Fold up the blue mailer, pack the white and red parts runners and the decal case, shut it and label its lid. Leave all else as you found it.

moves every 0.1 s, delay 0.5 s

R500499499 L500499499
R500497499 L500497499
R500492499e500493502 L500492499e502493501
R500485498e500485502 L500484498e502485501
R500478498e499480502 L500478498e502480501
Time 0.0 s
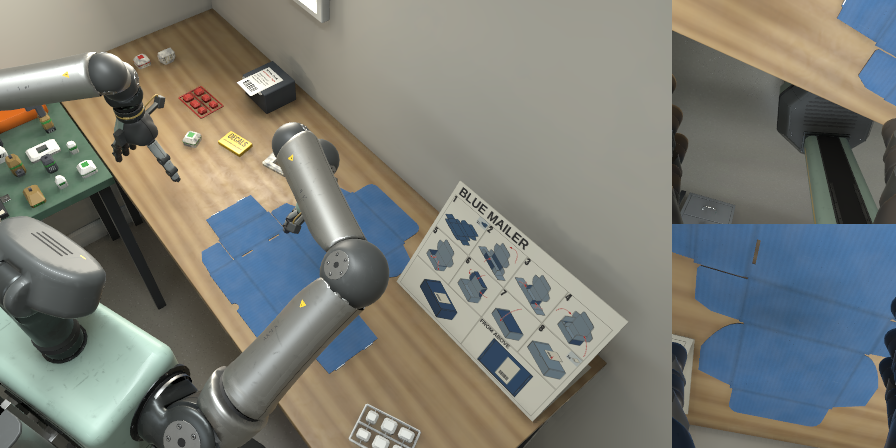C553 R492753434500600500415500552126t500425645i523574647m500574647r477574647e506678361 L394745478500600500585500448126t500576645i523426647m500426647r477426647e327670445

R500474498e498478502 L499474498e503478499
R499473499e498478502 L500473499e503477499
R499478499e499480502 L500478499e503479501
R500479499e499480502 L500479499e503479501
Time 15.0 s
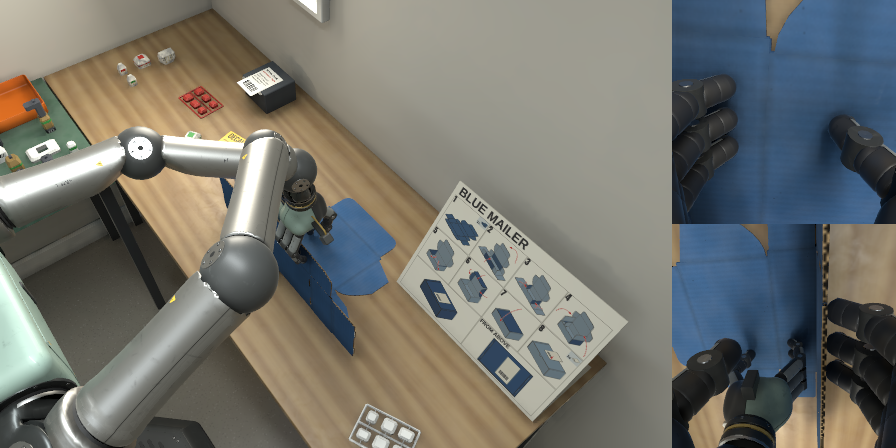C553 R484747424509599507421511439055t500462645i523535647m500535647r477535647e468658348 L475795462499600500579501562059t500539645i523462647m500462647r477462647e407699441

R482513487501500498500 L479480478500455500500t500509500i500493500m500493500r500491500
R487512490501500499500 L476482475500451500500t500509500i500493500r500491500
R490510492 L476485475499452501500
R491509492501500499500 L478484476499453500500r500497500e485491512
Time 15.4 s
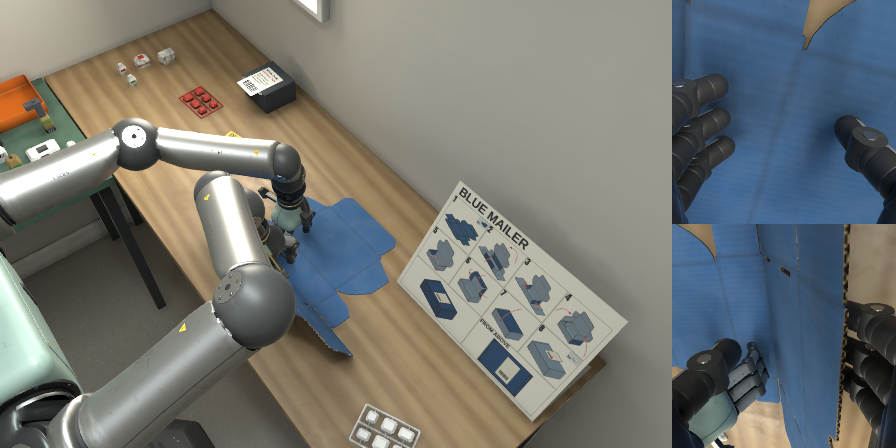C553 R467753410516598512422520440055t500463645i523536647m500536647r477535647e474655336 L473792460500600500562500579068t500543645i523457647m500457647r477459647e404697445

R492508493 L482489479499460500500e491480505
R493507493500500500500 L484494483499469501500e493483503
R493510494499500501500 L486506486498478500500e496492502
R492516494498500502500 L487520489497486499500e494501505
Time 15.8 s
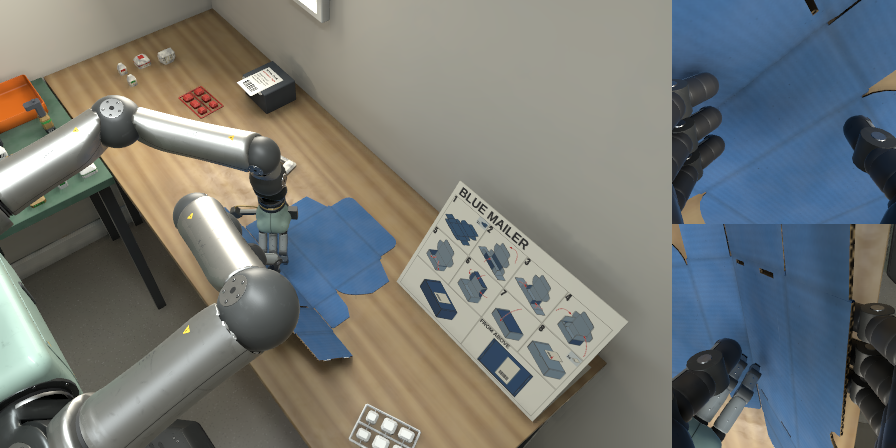C553 R460759405518597514423523441056t500462645i523536647m500536647r477535647e475656335 L464784450501600501499499600082t500550645i523450647m500451647r477451647e395693456

R489528492498500502500 L488526491498493499500m500499500
R487541490i500499500m500499500r500499500e504523515 L489529492499498500500
R491542493 L491531494500500501500
R498534500m500497500r500497500 L494530496
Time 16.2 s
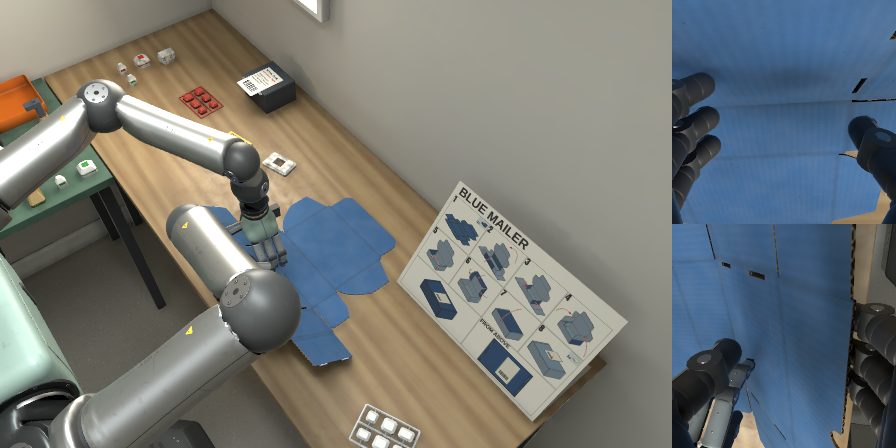C553 R456763402519597515423524441056t500462645i523536647m500536647r477535647e476658336 L457780442501600501447500585085t500552645i523449647m500450647r477449647e389687460

R505516506500500501500i500497500r500496500 L496523497
R511500510499500503500m500496500 L496517498
R519493516497501504500i500496499r500495499 L496513498
R525497521496501505500m500495499r500494499
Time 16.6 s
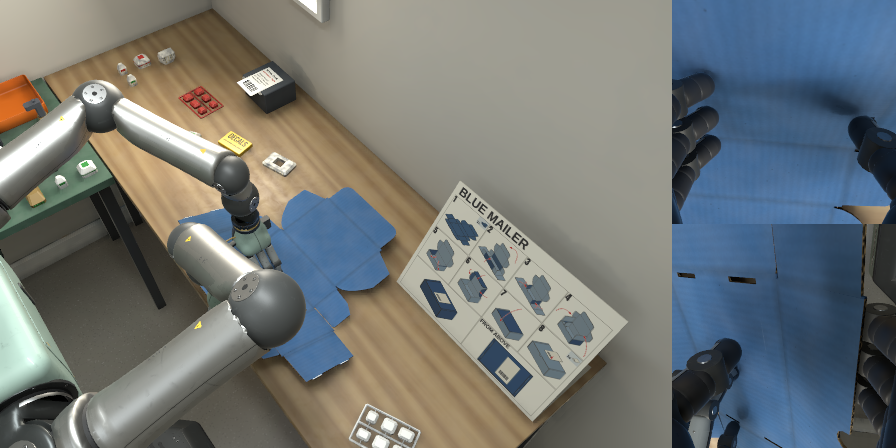C553 R451777398516598512423521440058t500463645i523538647m500538647r477538647e477664340 L452790439503600497439504579085t500552645i523449646m500449647r477449647e386689463

R527505523496500505500 L496511499
R524512522497500505500i500497500m500495499r500493499 Lt500499501i500501500
R516511514
R507506506
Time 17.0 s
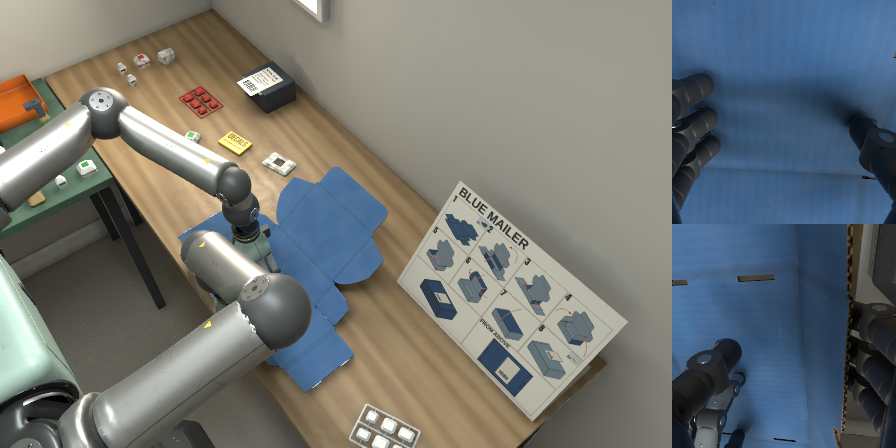C553 R454783400514598511422518440058t500463645i523537647m500538647r477538647e478671343 L452795438502600499438502579086t500553644i523449647m500449647r477449647e387693463

Ri500500501r500495500 Lt500498501
Ri500501500 Li500502500m500501500
Ri500502500 Lt500498502
R498494496500497499500m500499501e499493498
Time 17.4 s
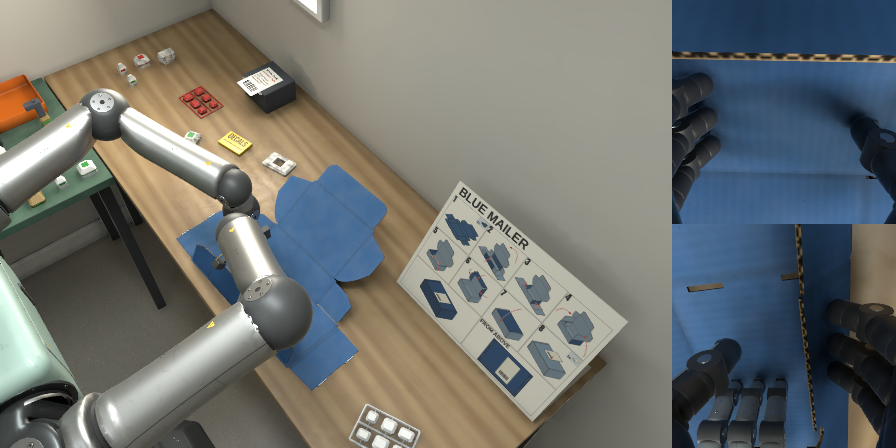C553 R464786408507600505421508439055t500463645i523534646m500535646r477536646e479675345 L452796438501600500439501579087t500554644i523448647m500449647r477449647e388693462

R494488490500493499500e500486492
R490489486501494500500m500500501e503489488
R488494483502497502500r500497500e507494484 Lt500497501
R495501477508499507500r500498500e519500462 Li500502501
R504507469515498514500m500501499r500499500e533512429
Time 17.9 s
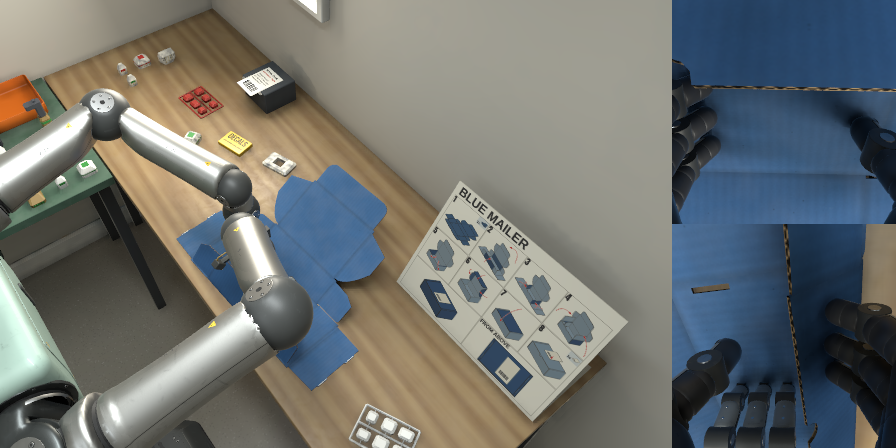C553 R465787409506600505421508439054t500463645i523534647m500534646r477535646e479676345 L452796438501600500439501579087t500554644i523448646m500449647r477449647e388693462

R512510466519498520500e535526407
R519510468520499523500r500501500e525538403 Li500503501
R523509472519499525500m500501500r500502500e514550407 Lm500501500
R524509476518499525500r500503500e503548425 Li500503500
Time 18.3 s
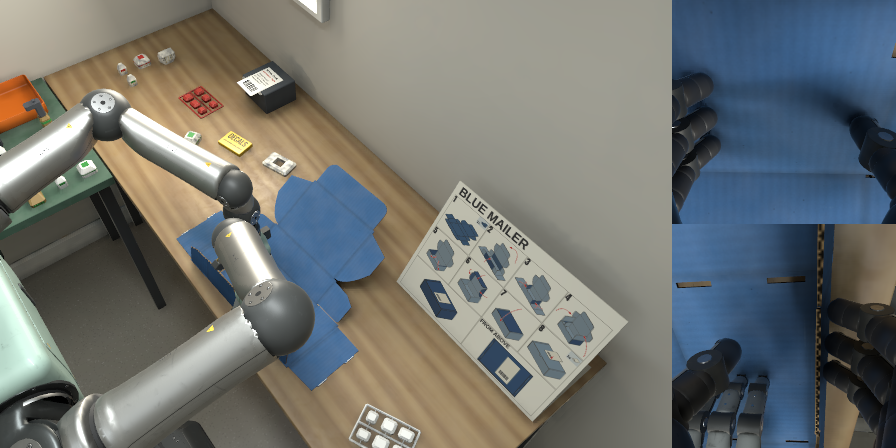C553 R461783403505600507426509433054t500463645i523535646m500534647r477533646e480672340 L452795438501600500439500579087t500553645i523448646m500449647r477449647e389693462

R526504488514499518500e498532458 Li500502500
R527495509e500509499 Lm500499500
R522491526501500502500 Lm500499500
R514493532r500498500 Lt500496500
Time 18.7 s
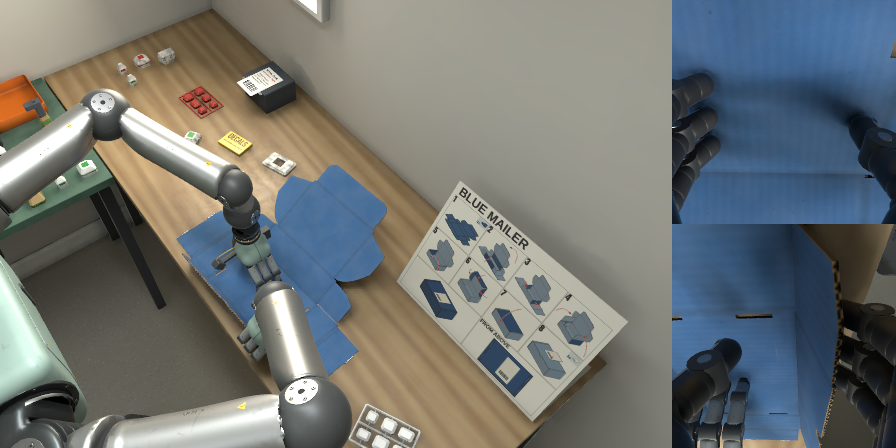C553 R464787391479592532425506434055t500463645i523536646m500535646r477533646e492681305 L452795438501600500439500579086t500553645i523449647m500449647r477449647e388693462

R503492531r500497500
R491490527r500495500
R497491509499502501500 Lt500496501
R516495483497505503500r500496500
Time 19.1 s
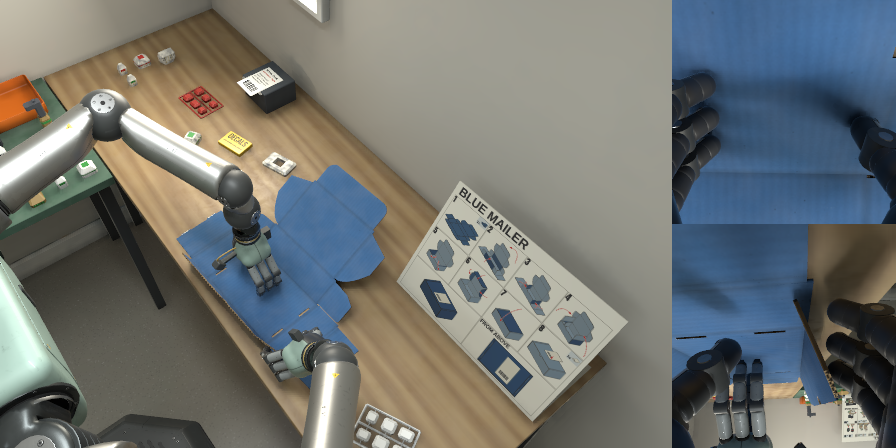C553 R475788386457577548426501433055t500463645i523536646m500535646r477538647e493694286 L452795438501600500439500579086t500554645i523450646m500450647r477449647e388693462

R533501471497500504500
R539508474497490504500r500499500 Lt500496501
R539512482497482504500r500501500 Li500502501
R539514487497478504500
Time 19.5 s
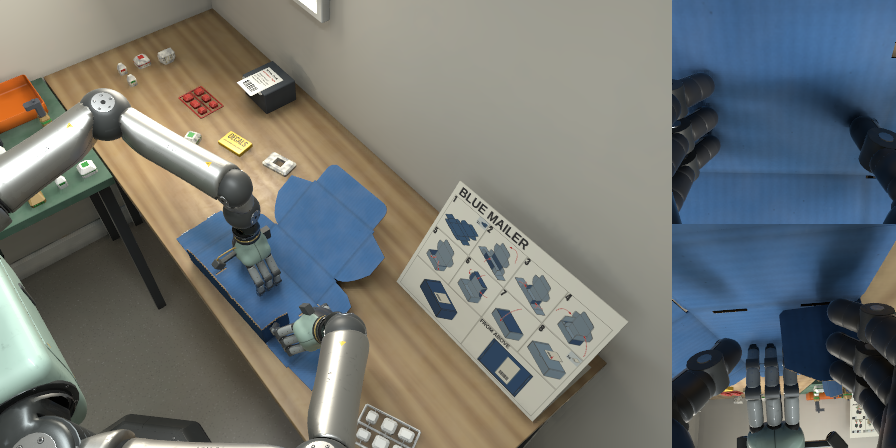C553 R478784399457576548426500433055t500463645i523536646m500535646r477537647e494694297 L452795438501600500439501579086t500553645i523449646m500449646r477449647e388693462

R533512491498480503500 Lt500495501
R518505496500488501500r500501500
R504501499500496500500
hold
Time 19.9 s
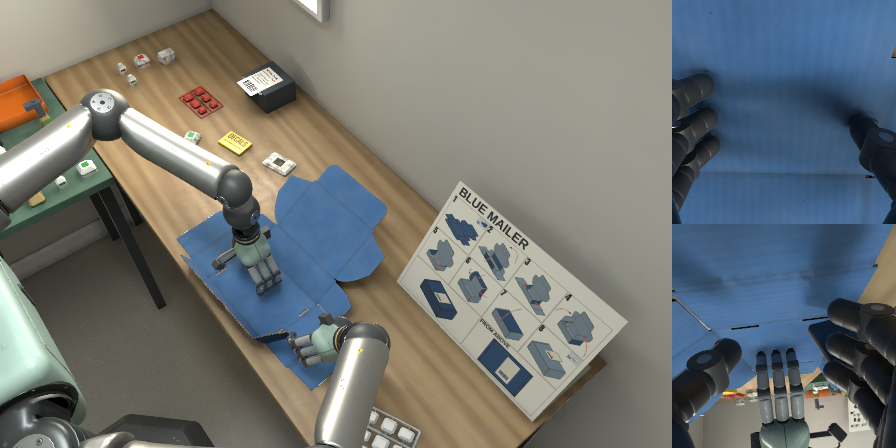C553 R489785389451576543428493430055t500463645i523536646m500535646r477534647e494693296 L452795438501600500439501579086t500554645i523449646m500449646r477449647e388693462

hold
hold
Li500503501
R498499502
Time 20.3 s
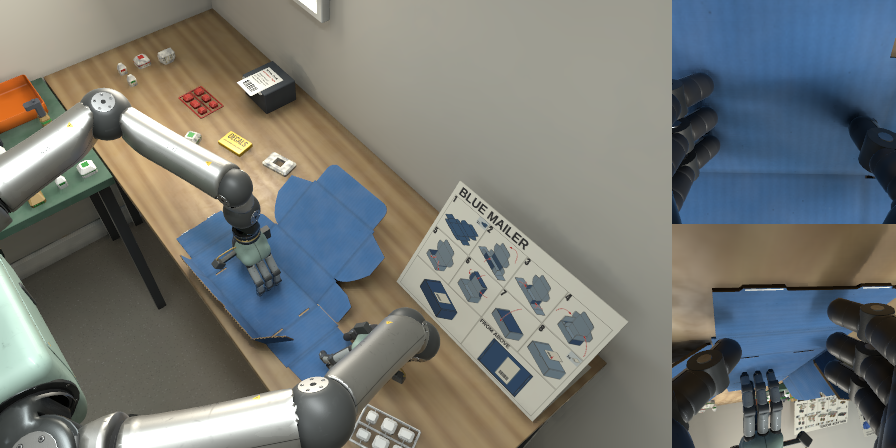C553 R502789385438574527449489415055t500463645i523536646m500535646r477535647e493694316 L451795438501600500439501579086t500553645i523448647m500449646r477449647e388693462

hold
hold
hold
Rt500498500i500502500m500502500r500502500 Lt500495501i500503500
Rt500484501i500516501m500516501r500517501
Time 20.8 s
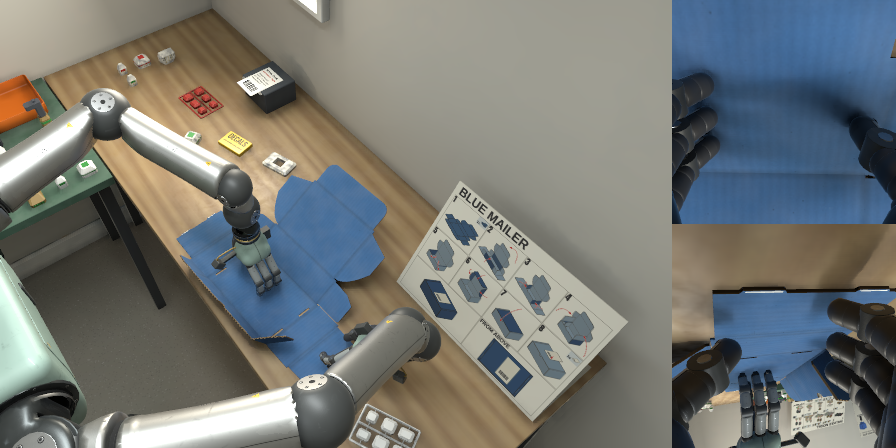C553 R502790385438574526450489414055t500463645i523536646m500535646r477535647e493694317 L451795438501600500439501579086t500553645i523449647m500449646r477449647e388693462

Rt500459496i500537498m500537498r500537498
Rt500444486i500552490m500554489r500554489
Rt500449481i500547485m500549484r500550482
Rt500466482i500532484m500532484r500532484
Rt500482487i500519488m500518488r500518488
Rt500491492r500508494 Lr500501500
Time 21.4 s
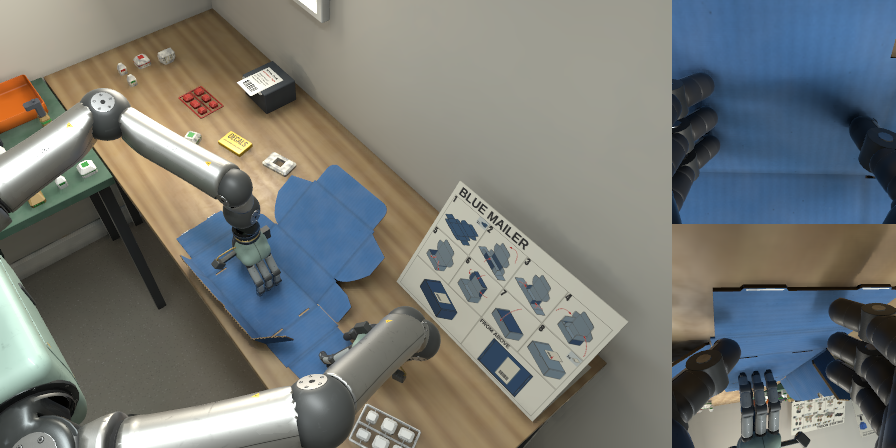C553 R502790385438574526450489414061t500460645i523539647m500539647r477538647e492694317 L451795438501600500439501579086t500553645i523449647m500449646r477449647e388693462

Rt500494494i500505496
Rm500501499
R497503503 Lt500494501
R493513510
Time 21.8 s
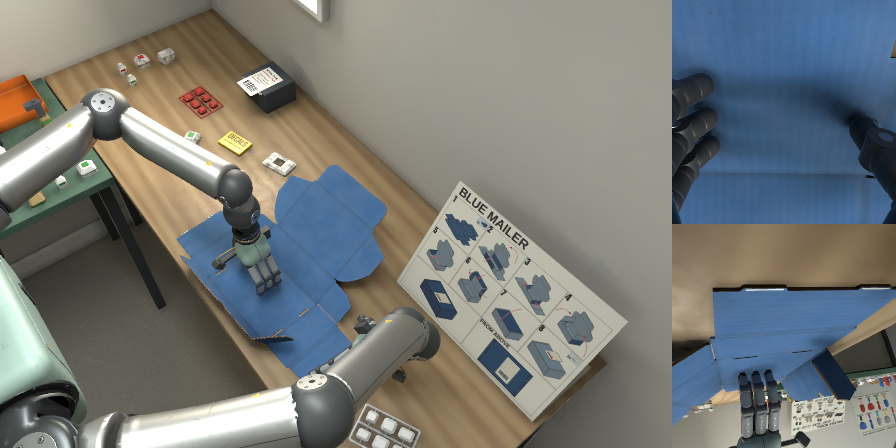C553 R502790385438574526450489414126t500406632i523592636m500594635r477594634e492694317 L451795438501600500439501579086t500553645i523449646m500449646r477449647e388693462

R487518516
R481511521 Li500504501
R478503523 Lt500494502
R477500524
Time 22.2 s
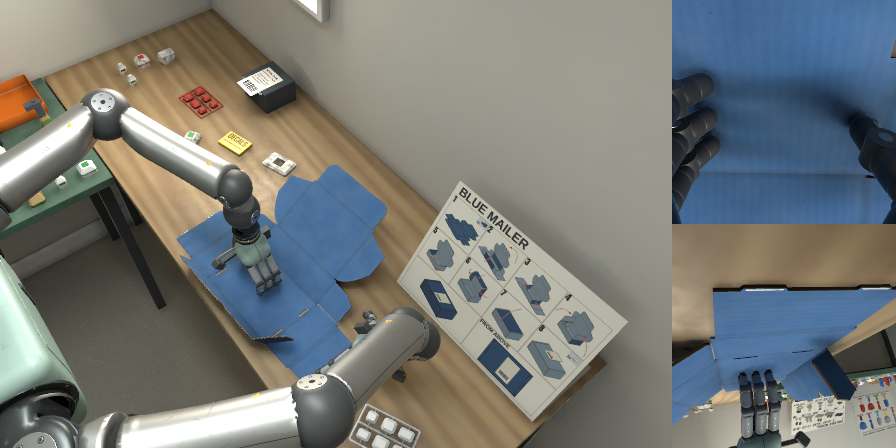C553 R502790385438574526450489414126t500398625i523602629m500602629r477602629e492694317 L451795438501600500439501579086t500553645i523449646m500449646r477449647e388693462

R477500523
R475500523502498501500
R474501521502496503500t500501501
R478501515502496502500 Lt500493501
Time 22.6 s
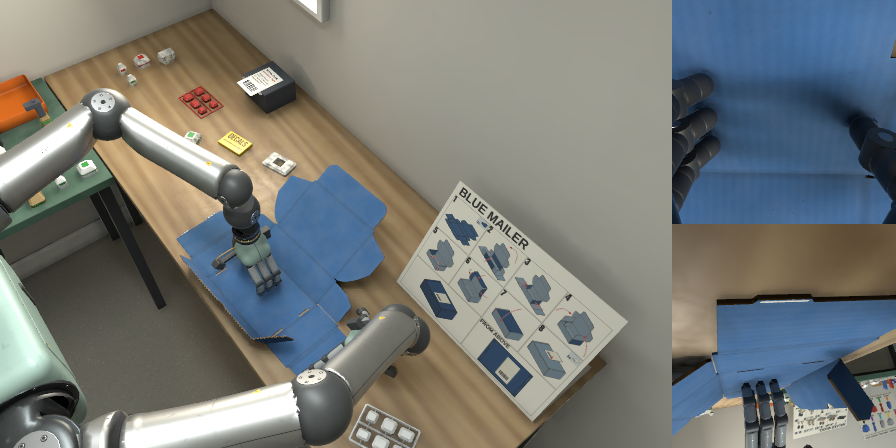C553 R497795391438574526450488414126t500397625i523601630m500602629r477602629e492698321 L451795438501600500439501579086t500553645i523449646m500449646r477449647e388693462

R478500507503496502500 Lt500492500i500501501
R481496497505496501500 Lt500491500
R484492491507497500500
R486493490507501500500
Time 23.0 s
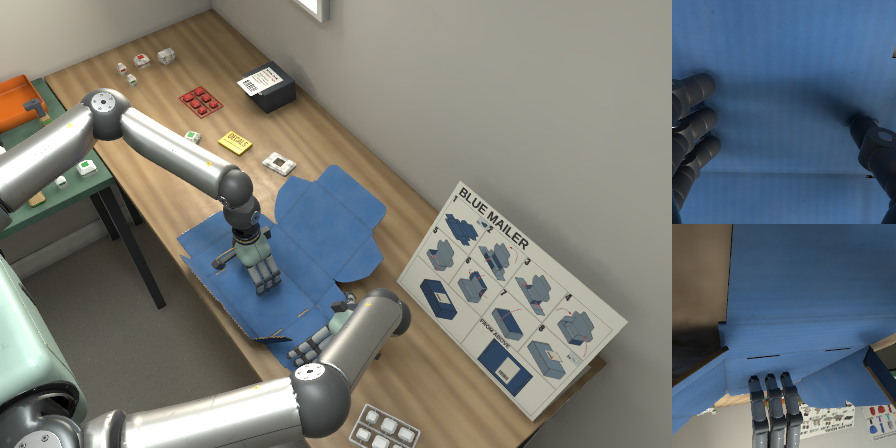C553 R490794401439574528449490415126t500397624i523601630m500602629r477602629e491699324 L451795438501600500439500580087t500554646i523450647m500449646r477449647e389693462

R486497494508505501500 Li500502500
R485501500509511502500 Lt500492500
R486501506507515503500t500501501i500499500r500499500
R490500509504515505500t500504503i500498502m500498502r500498502 Lt500491501i500501501
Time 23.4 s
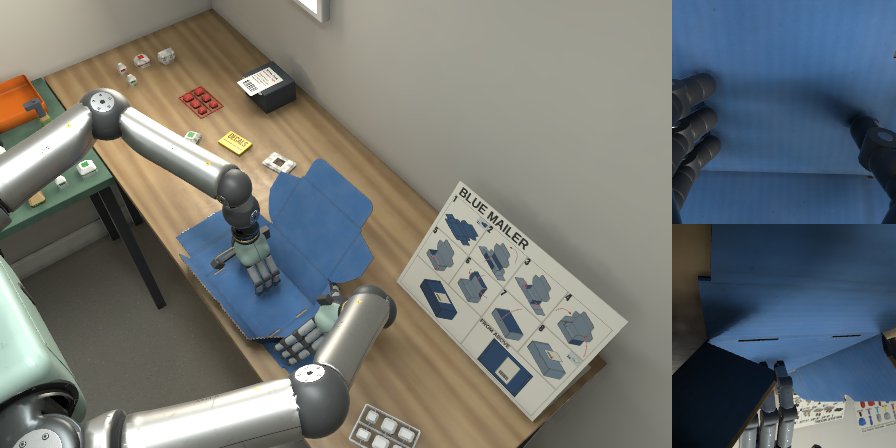C553 R481793405436571530453494412126t500397625i523601630m500602629r477602629e492700322 L451795438501600500439501580087t500554645i523450647m500449646r477449647e388693462

R494499509501513506500t500509507i500496504m500495504r500496504 Lt500491501r500499500
R497499505499508504500t500506505i500498502m500497503r500498502
R498498503498504502500t500503503i500499501m500499501r500497503
Rt500499500r500495504
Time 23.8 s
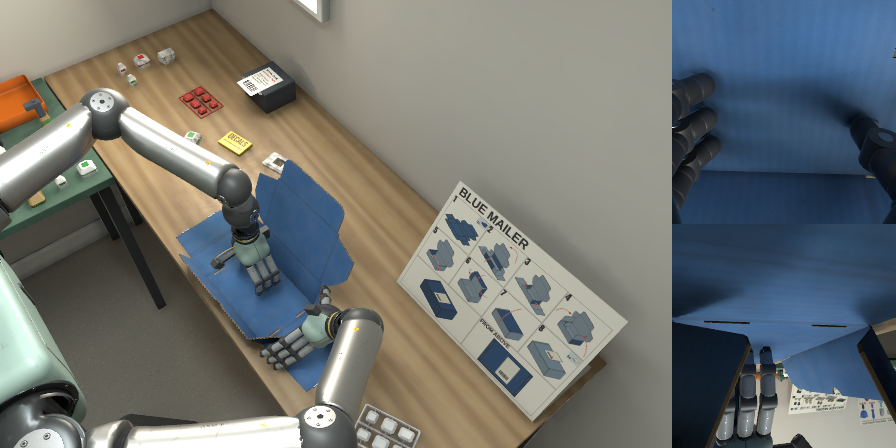C553 R475792403438566543446504416126t500397625i523601630m500602629r477602629e494704307 L451795438501600500439501580087t500554645i523449647m500449646r477449647e388693462

Rt500499499 Lt500490501
R499499501
hold
R500499501m500499500
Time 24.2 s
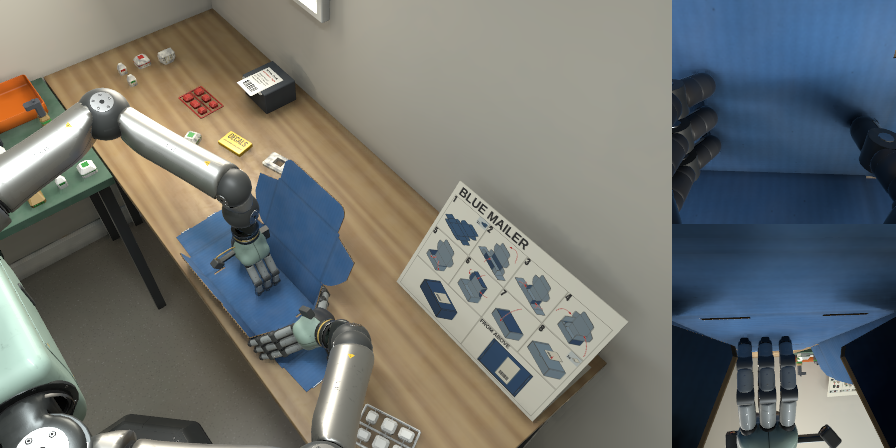C553 R473792405442560555431501427126t500402628i523598632m500599632r477603628e493709299 L451796438501600499439501580087t500554645i523450647m500449646r477449646e388693462

Rr500496503 Li500500501
R500499500500500500500t500501501
Ri500499500
hold
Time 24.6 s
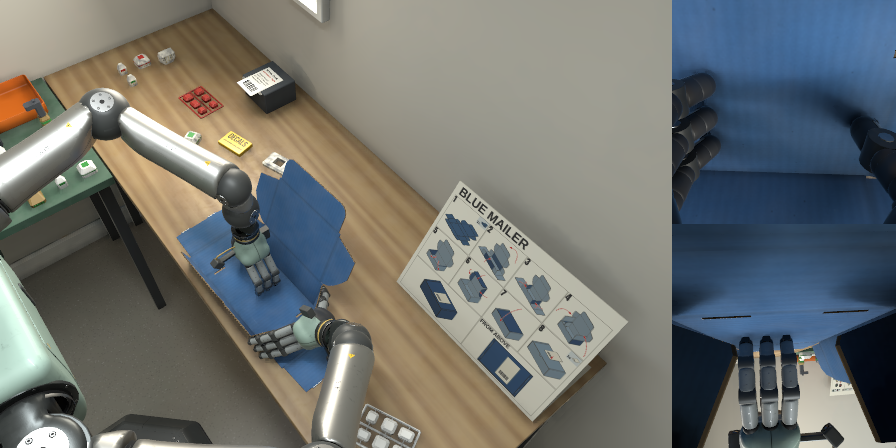C553 R473792405442560555431500427126t500401628i523598632m500599631r477602629e493709299 L451796438501600499439501580087t500554645i523450647m500449646r477449646e388693462

R500499500t500502502m500499501r500497502 Lt500490502
Rt500503502i500499500
R500500499t500504503i500498501m500498501r500497502
R500500499t500505504i500498502m500498502r500497503
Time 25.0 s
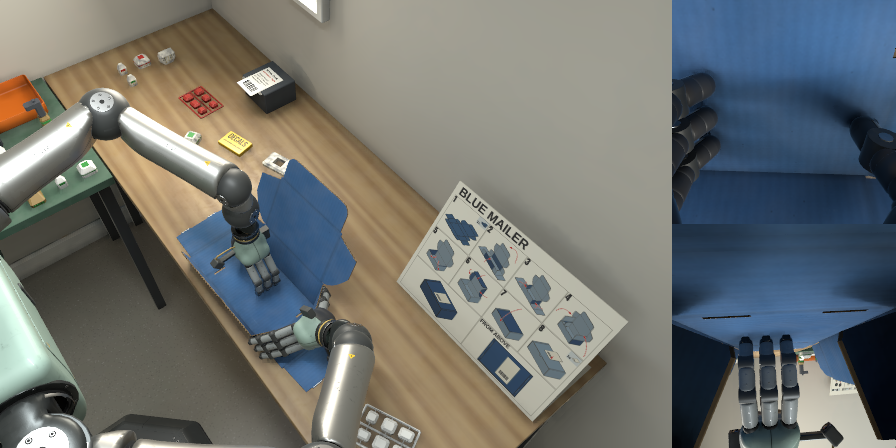C553 R473791405442560555431500427126t500401628i523598632m500598632r477600630e493709299 L451795438501600499439501580087t500553645i523449647m500449646r477449646e388693462

Rt500505504i500498502m500497502r500496503 Li500501500
Rt500505504i500497502 Li500501500
R499501500t500505504m500497502r500496503 Lt500491501i500500499
R499502500t500506504i500497501r500496502 Li500501500
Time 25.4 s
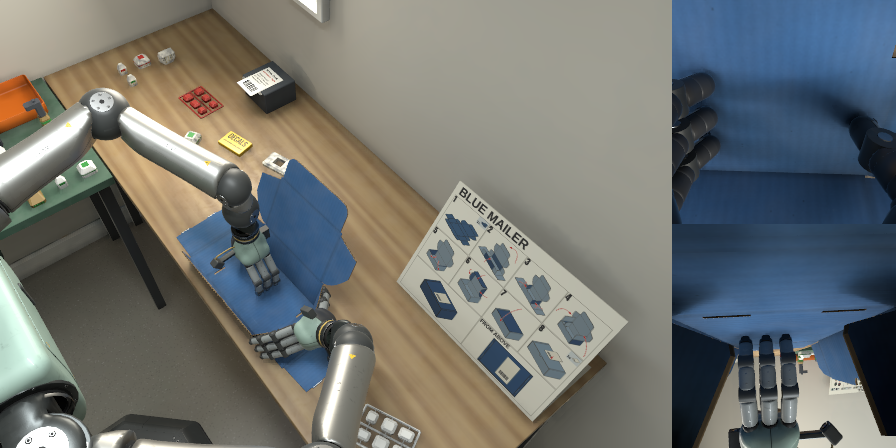C553 R474791405442560555431500427126t500402628i523596633m500598632r477599631e493709299 L451795438501600500439501580086t500553645i523449647m500449646r477449646e388693462

R498503499t500507505i500498501m500497502r500495503 Li500500501
Rt500507505i500497502m500497502r500495503
R498502500t500508506i500496502m500495502r500494504
Rt500509506i500495502m500495502r500493504
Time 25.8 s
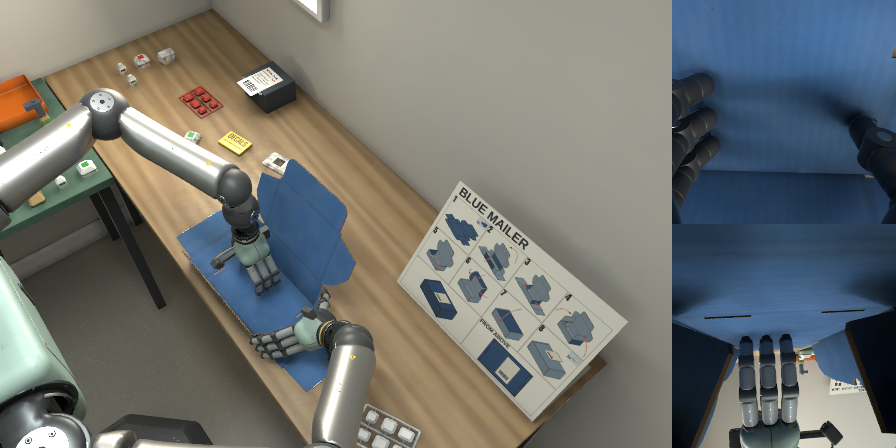C553 R474791404442560555431500427126t500404630i523594635m500595634r477597632e493709299 L451795438500600500439500580086t500553645i523449647m500449646r477449646e388693462

Rt500511507i500494503m500493503r500490505
Rt500511507i500495503r500490505 Lt500491500
Rt500512506i500495502m500495502
Rt500512507i500494503m500495502r500493504
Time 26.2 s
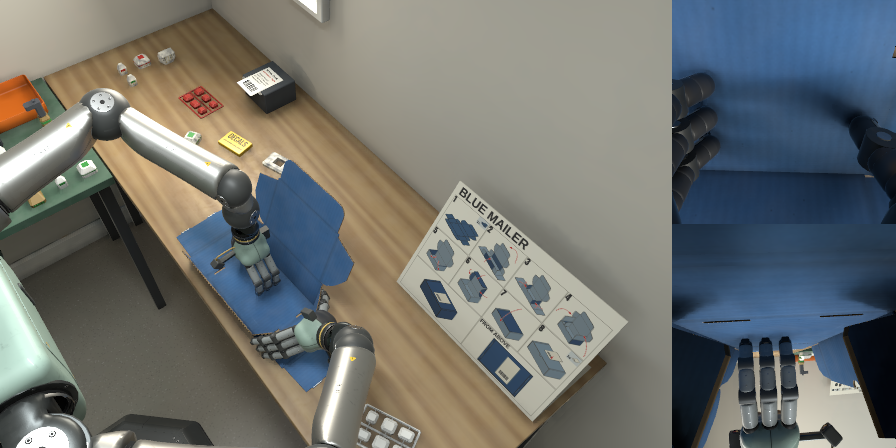C553 R474792404442560555431500428126t500406632i523591636m500592636r477595633e493709298 L451795438501600500439500579086t500553645i523449647m500449646r477449646e388693462

Rt500512506i500492503m500496502r500493504 Li500499500
Rt500511506i500491504m500496502r500492504
Rt500511506i500490505
Rt500511506i500490505m500497502r500492505
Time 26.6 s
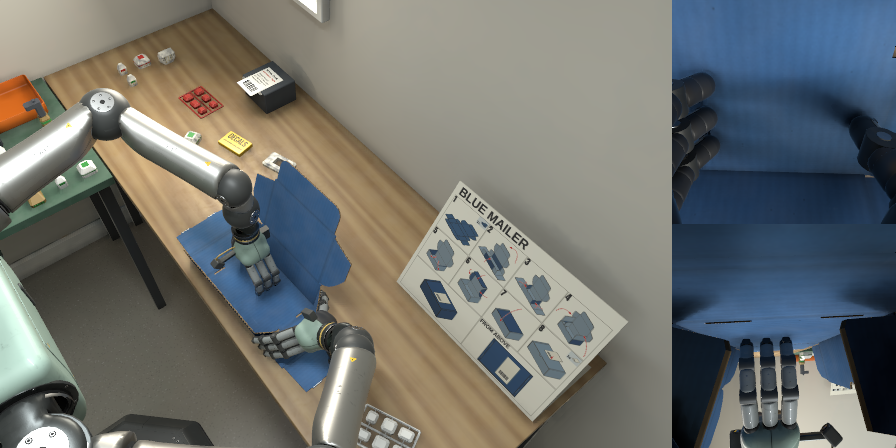C553 R474792404442560556431501428126t500410635i523585639m500585639r477590636e493709298 L451795438500600500439500579086t500553645i523449647m500449646r477449646e388693462

Rt500512505i500489505 Lt500492501r500501500
Rt500513506i500487506m500496502r500491505
Rt500514506i500485506m500495502r500490505
Rt500516507i500483507m500490504r500488506
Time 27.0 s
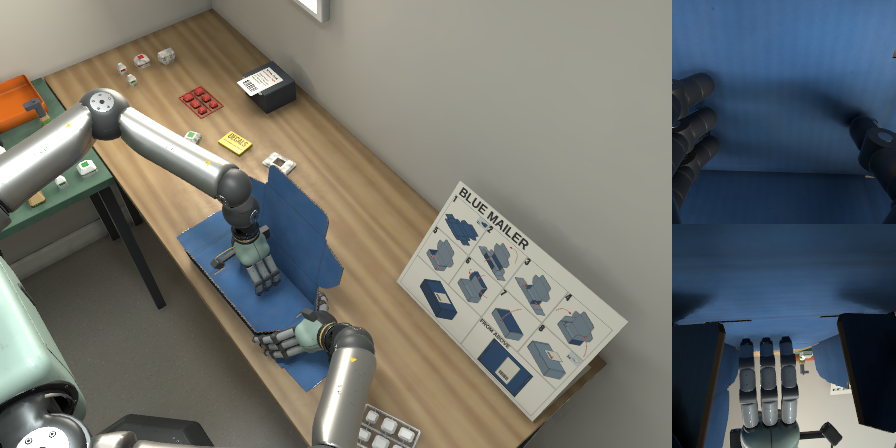C553 R474792404442560556431500428126t500414637i523583640m500581641r477589637e493709298 L451795438501600500439501579086t500553645i523449646m500449646r477449646e388693462

Rt500516507i500483507m500489505r500489506
Rt500520508i500480508m500486506r500487507
Rt500520508i500479507m500486506r500488506
Rt500521508i500478507m500484506r500487506
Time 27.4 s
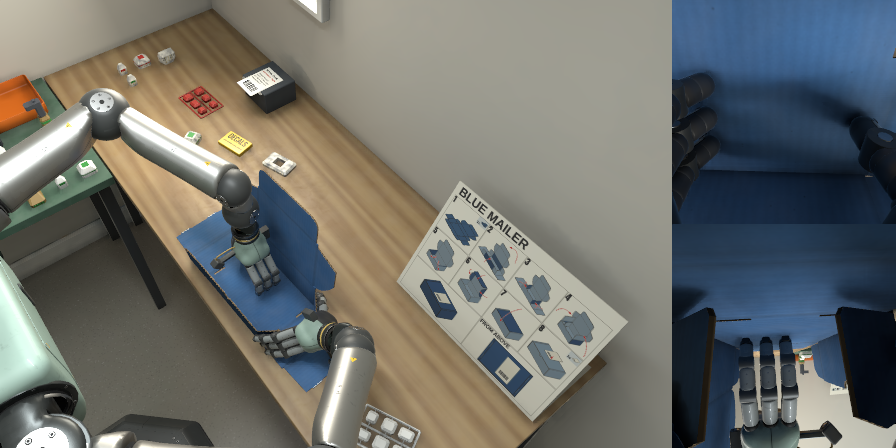C553 R474792404442560555431500428126t500418639i523580642m500578642r477587638e493709298 L451795438501600500439501579086t500553645i523449646m500449646r477449646e388693462

Rt500523508i500478506m500481506r500486506 Li500499501
Rt500525508i500478506m500479506r500484507
Rt500522508i500479506r500486506 Lm500500501
Rt500527509i500489504m500491503r500483507
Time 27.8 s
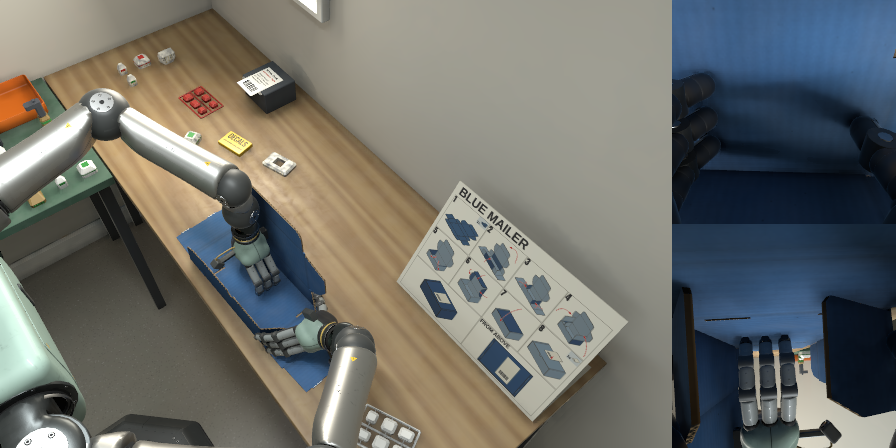C553 R475791403442560555431500427126t500421642i523575645m500573645r477581642e493709298 L451795438501600500439501579086t500553645i523449646m500449646r477449646e388693462

Rt500520508i500493503m500494502r500486506
Rt500513505i500496501m500497501r500491504 Li500498500
R494505504t500503501i500497501m500497501r500496502
R493504504t500499499i500498501m500498501r500498501
R492504504500501500500t500498499i500498501m500498501r500499500
R492503504t500501500r500498501
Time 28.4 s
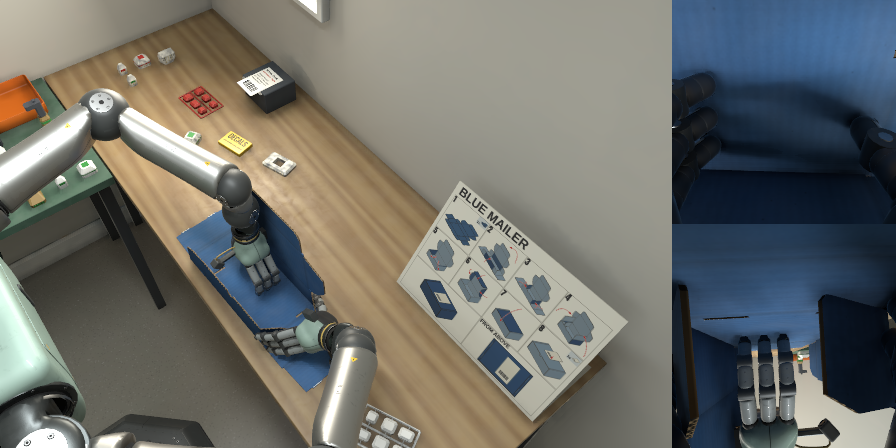C553 R475791403442560555431500427126t500421643i523572647m500572647r477580644e493709298 L451795438501600500439501579087t500554645i523450647m500449647r477449646e388693462

R491502504t500501501i500498501r500498501 Li500498500m500500499
R490501504500502499500t500501500i500499500m500499500r500499500
R490501504t500498499i500504498m500503499r500502498
R491500505501502500500t500496497i500511494m500511494r500505495
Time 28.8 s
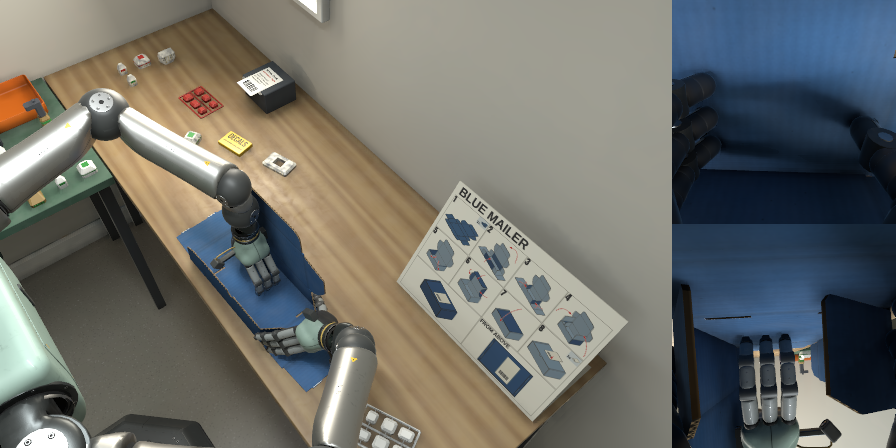C553 R475791403442560555431500428126t500420642i523574646m500574646r477582643e493709298 L451795438501600500439501579087t500553645i523449647m500449647r477449646e388693462

R491500507t500493494i500515490m500515490r500508492
R491500507t500501500i500509494m500507495r500501498 Lt500491502i500498501m500500501
Rt500501500m500505496r500502498 Lr500500501
Rt500501500i500498501m500499500r500501499
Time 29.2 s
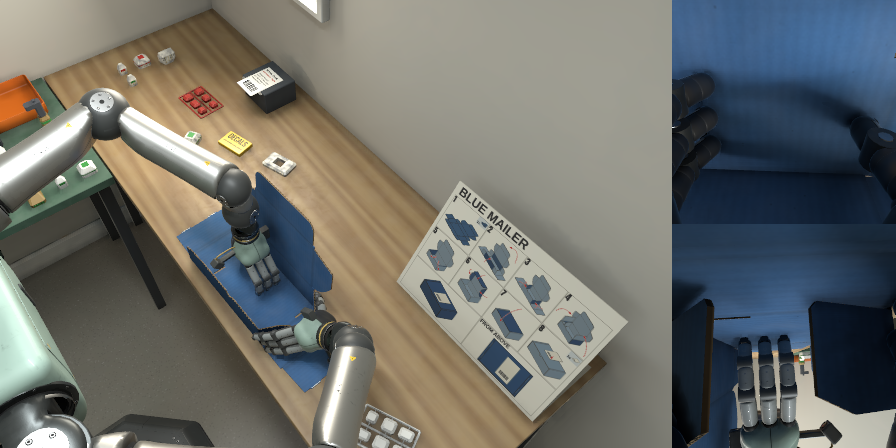C553 R474791404443561555430499428126t500416640i523575646m500575646r477584641e493709298 L451795438501600500439501579087t500554645i523449646m500449646r477449646e388693462

Rt500503502i500496502m500496502r500499501 Lt500490501
R496499503
Rt500504503 Li500498500
Rr500498502 Lr500500499
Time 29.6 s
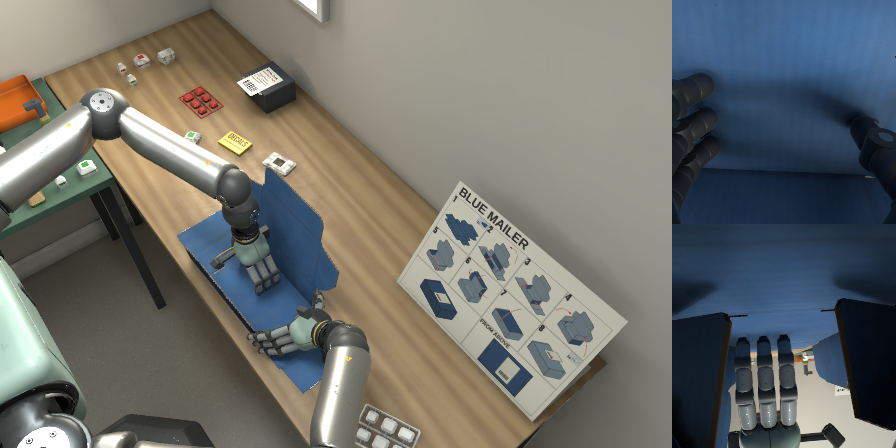C553 R472791405444560556429499430126t500409635i523587639m500587638r477591635e493710298 L451795438501600500439501579087t500554645i523449646m500449646r477449646e388693462

R496499502i500499501
Rr500497502
R497499502m500499501
Lt500491500m500500499
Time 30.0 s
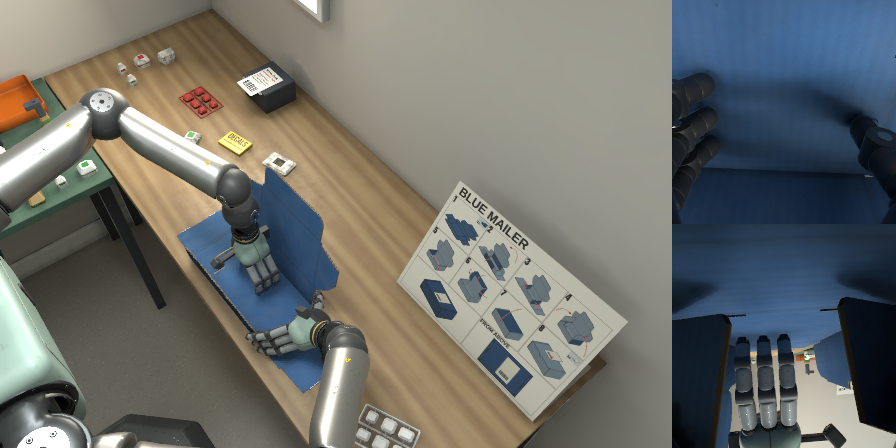C553 R471791405444560557428499430126t500409635i523584640m500586639r477592635e493710297 L451795438501600500439501579087t500553646i523449647m500449647r477449647e388693462

R497499501r500498501
hold
Rm500498501
R497499501r500499500 Lm500500501
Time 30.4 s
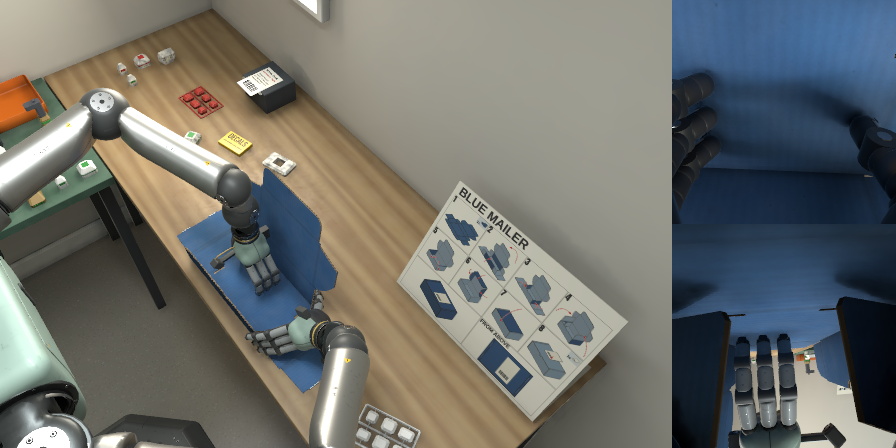C553 R471791405444560557428499430126t500410635i523583641m500585639r477592635e493710297 L451795438501600500439500579087t500553646i523449647m500449647r477449646e388693462

hold
R497500501
R498501501 Li500499500
R498502500
